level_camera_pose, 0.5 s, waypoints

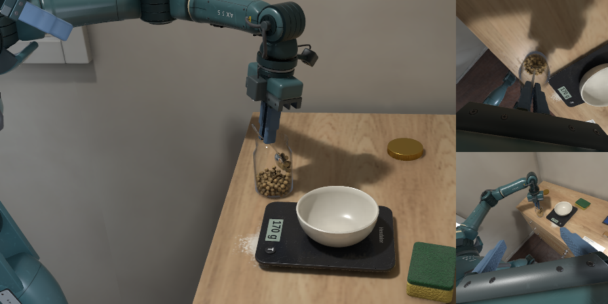R -254 235 761, 49 64 59, 70 12 -71, 110. L 28 571 1028, -16 99 -4, 47 4 -88, 7. Camera 1572, -4 50 86, 100 8 0
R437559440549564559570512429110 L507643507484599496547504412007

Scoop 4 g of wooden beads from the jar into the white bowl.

L502639504505600509548505412000
